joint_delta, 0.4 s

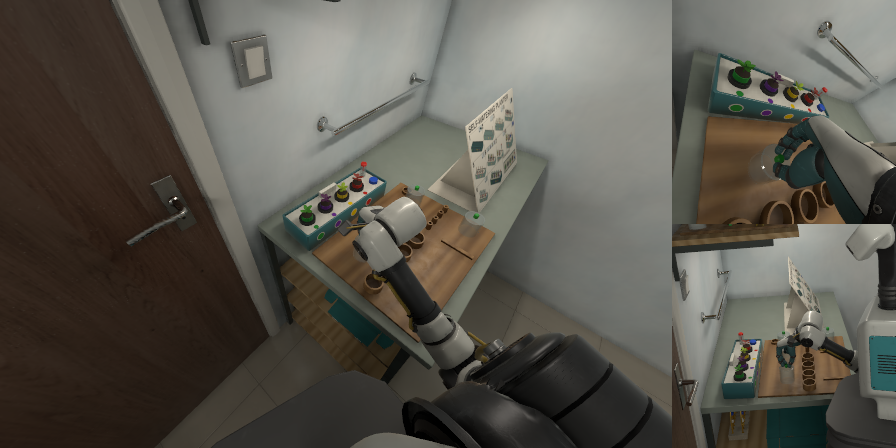R joints 3 23 128 7 -89 28, 430 -329 85, 5 -1 -100, 95 -30 5, 10, tips 15 35 124, 23 60 126, 6 60 125, -10 40 66, -22 39 60. Torso joints 324. Base. Head -28 45. Camera 87 -42 623, 59 -33 -74, -47 -88 2

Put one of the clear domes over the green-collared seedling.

R508506509507484504490t501508497i499495498m500495498r500500498l501500498 B500500500
